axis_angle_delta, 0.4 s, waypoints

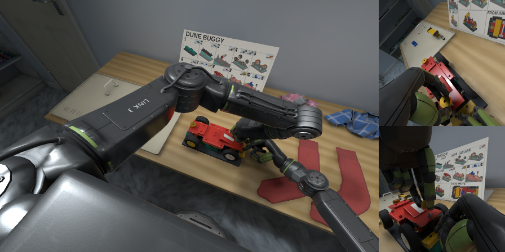R 440 -62 64, -5 85 -52, 89 28 37, 0, tips 21 44 80, 18 42 122, 6 43 75, -10 40 66, -22 39 60. L 439 -36 120, 0 1 -100, -22 -98 -1, 17, tips 15 -30 124, 24 -62 125, 7 -61 125, -10 -43 56, -22 -42 51. Base. Head 22 55. Camera 88 27 624, 53 22 -82, 38 -93 0

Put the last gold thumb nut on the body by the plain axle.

right position: 0.0 -0.4 -0.6; rotation: -0.93 0.23 -0.29 0.7; thumb: 0.0 -0.1 -0.1; index: 0.1 -0.5 -0.2; middle: 0.0 0.0 0.0; ring: 0.0 0.0 0.0; little: 0.0 0.0 0.0
left position: 0.1 0.0 -0.8; gripper: 0.2; thumb: 0.2 -1.0 -0.3; index: -0.2 0.7 -0.2; middle: 0.0 0.4 -0.1; ring: 0.0 0.1 0.0; little: 0.1 0.0 0.1
base: 0.0 0.0 0.0
